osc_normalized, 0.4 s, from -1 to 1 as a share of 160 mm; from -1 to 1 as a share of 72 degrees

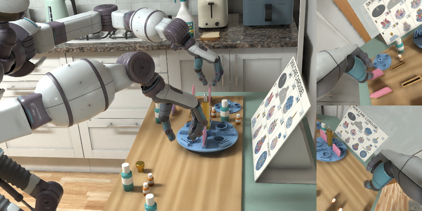R 802 -293 213, -1 0 -100, 95 30 -1, 38, tips 21 29 153, 34 87 155, 9 87 155. L 839 344 110, 7 0 -100, -100 2 -7, 15, tips 22 -40 153, 33 -76 155, 9 -76 154. Base. Camera 963 -1377 821, -18 89 -42, 98 16 -8

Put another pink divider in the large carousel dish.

[0.000, 0.000, 0.000, 0.000, 0.000, 0.000, 0.37, 0.000, 0.000, 0.000, 0.000, 0.000, 0.000, 0.000, 0.000, 0.000, -0.002, -0.003, -0.162, 0.000, 0.000, 0.000, 0.75, 0.000, 0.000, 0.000, 0.000, 0.000, 0.000, 0.000, 0.000, 0.000, 0.000, 0.000, 0.000]
